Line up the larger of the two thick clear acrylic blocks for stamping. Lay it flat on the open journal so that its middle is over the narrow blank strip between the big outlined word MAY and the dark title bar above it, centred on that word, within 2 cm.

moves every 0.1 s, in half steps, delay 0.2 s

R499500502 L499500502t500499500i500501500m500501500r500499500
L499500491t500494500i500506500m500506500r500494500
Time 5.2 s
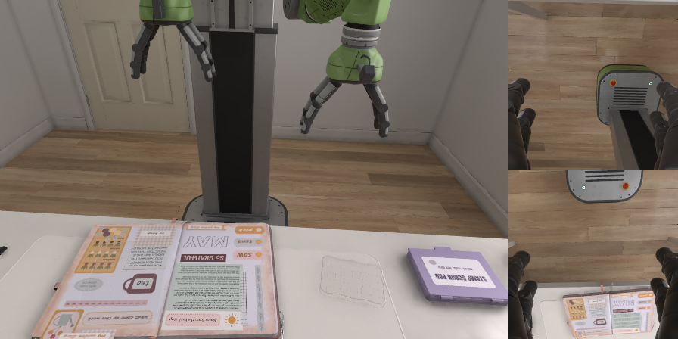C533 R465546408500600500600500494126t518426647i518574647m482574647r482426647e434504475 L550564388500600500400500506126t518574647i518426647m482426647r482574647e536515462

L498502476498502499500t500491500i500509500m500509500r500491500
L497506452496504500500t500492503i500512504m500512504r500488504
L495510423494506500500t500501500i500501500m500501500r500499500
L493514404493508502500t500499499i500502499m500502499r500498499
L494514395491508501500t500500498i500499498m500499498r500501498
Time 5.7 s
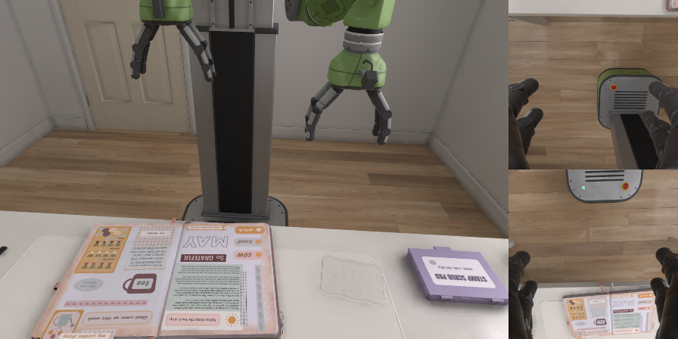C533 R465546408500600500600500494126t518426647i518574647m482574647r482426647e434504475 L549565380500600498400500508114t518565648i518436648m482436648r482564648e537516457

L493514393489508500500t500497499i500501499m500501499r500499499
L491514392489508500500t500491502i500512502m500512502r500488502
L492518395489508502500t500481502i500527502m500527502r500473502
L494524395489508502500t500496501i500505501m500505501r500495501
L494536402489508500500t500507498i500490498m500490498r500510498
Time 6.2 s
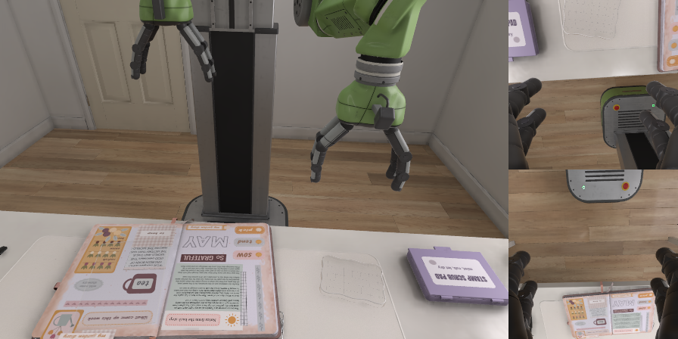C533 R465546408500600500600500494126t518426647i518574647m482574647r482426647e434504475 L547570351499600492401500515103t518561648i518441648m482441648r482559648e539515434

L493550410489508500500
L494564430489506500500
L497572456489506500500
L499562480
L501542496
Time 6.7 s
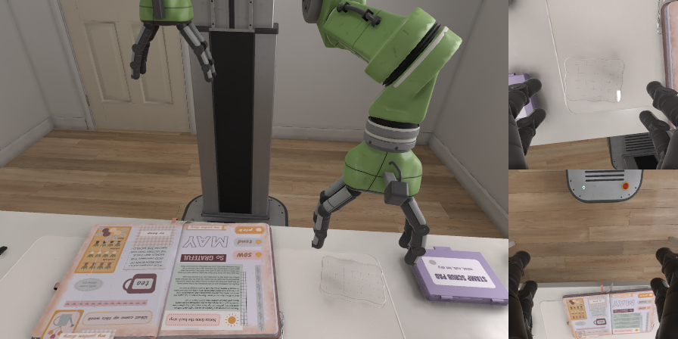C533 R465546408500600500600500494126t518426647i518574647m482574647r482426647e434504475 L546584327497599486402500522110t518564646i518437647m482437647r482563647e541510413

L501522503496500500500
hold
hold
hold
hold
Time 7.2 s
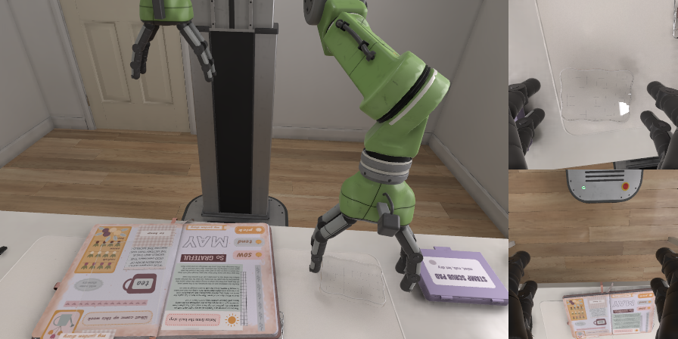C533 R465546408500600500600500494126t518426647i518574647m482574647r482426647e434504475 L546592325496598483403500523111t518564646i518437647m482437647r482563647e541511411

hold
L499498504
hold
hold
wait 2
L499502504
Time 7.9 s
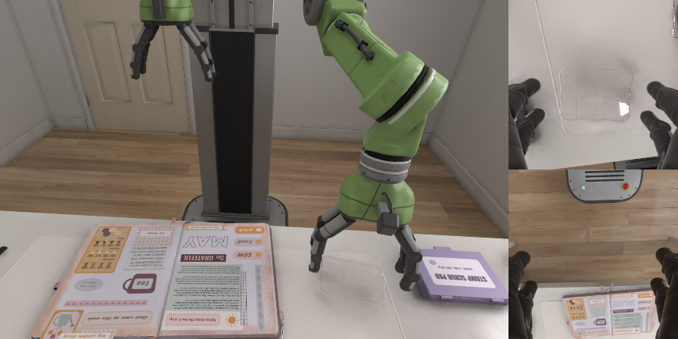C533 R465546408500600500600500494126t518426647i518574647m482574647r482426647e434504475 L546592326496598483403500523111t518564646i518437647m482437647r482563647e541511411

L497508503
L497510503
L499508502
L499508502
L499506502500500500500
L499508504
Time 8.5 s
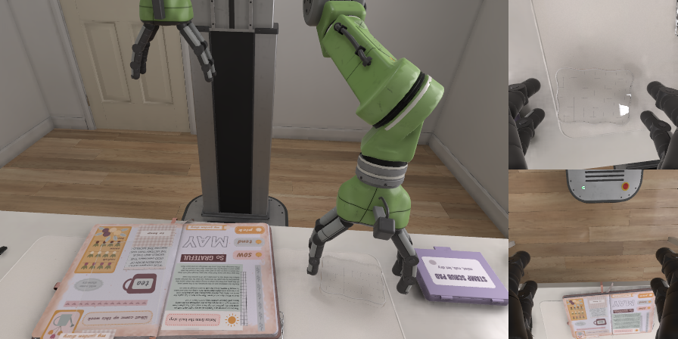C533 R465546408500600500600500494126t518426647i518574647m482574647r482426647e434504475 L545594326496598483403500523111t518564646i518437647m482437647r482563647e541511411

L499510504
L499510502
L499508502
L499510502
L499510502
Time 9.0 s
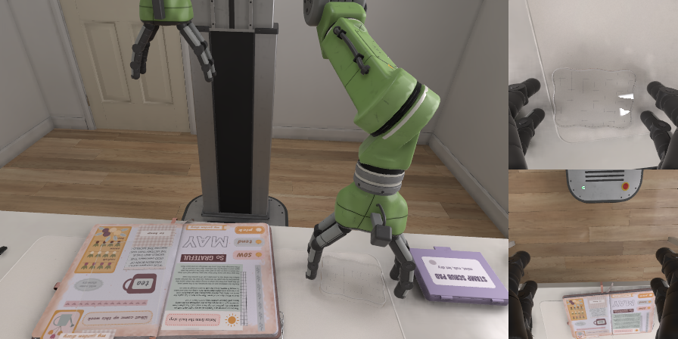C533 R465546408500600500600500494126t518426647i518574647m482574647r482426647e434504475 L545597326496599483403500523111t518564646i518437647m482437647r482563647e541511409

L499498502
hold
hold
hold
hold
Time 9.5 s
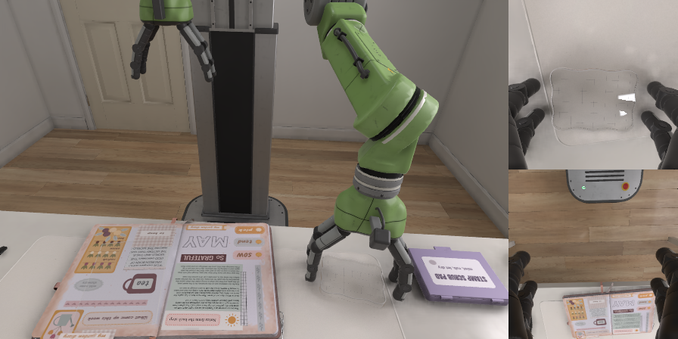C533 R465546408500600500600500494126t518426647i518574647m482574647r482426647e434504475 L545598326496599483403500523111t518564646i518437647m482437647r482564646e541511409

hold
Lt500498500r500499500
Lt500491500i500506500m500506500r500493500
Lt500486500i500511500m500511500r500488500
Lt500489500i500512500m500512500r500488500
Lt500494500i500512500m500512500r500487500
Lt500503500i500505500m500505500r500494500
Lt500501501i500508501m500510501r500490501
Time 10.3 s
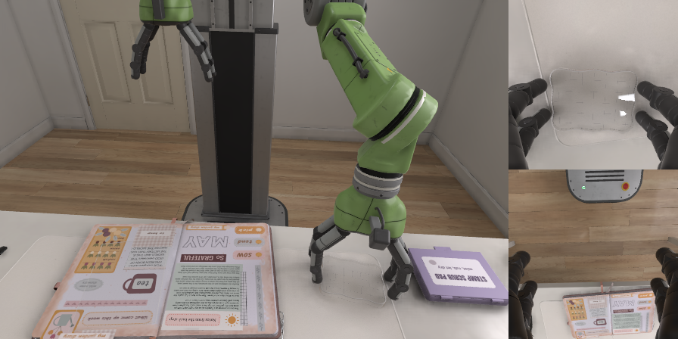C533 R465546408500600500600500494126t518426647i518574647m482574647r482426647e434504475 L545598326496599483403500523090t518552646i518446647m482446647r482555646e541511409

Lt500499501i500509501m500511501r500489501
Lt500497501i500511500m500513500r500486501
Lt500496501i500511500m500514500r500484501
Lt500495501i500512500m500515500r500482501
Lt500494500i500513500m500517500r500480500
L499492502t500493500i500514500m500518500r500479500
L497478501t500493500m500520499r500477499
